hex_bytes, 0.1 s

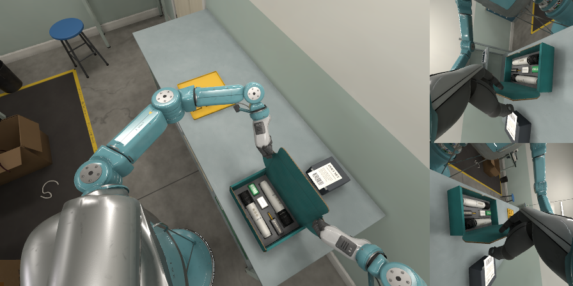R 321 718 82, 21 86 46, -87 -4 49, 28, tips 15 17 125, 15 76 125, 6 44 74. L 179 718 357, 50 86 -9, 12 3 99, 27, tips 15 -18 124, 15 -76 125, 7 -43 74. Base. Camera 939, -3 88 47, 100 3 0

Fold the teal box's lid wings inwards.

80A80F8228077F9891B5280080080080080080080080080080A7F68237F57FB76BB82800800800800800800800800800800800800
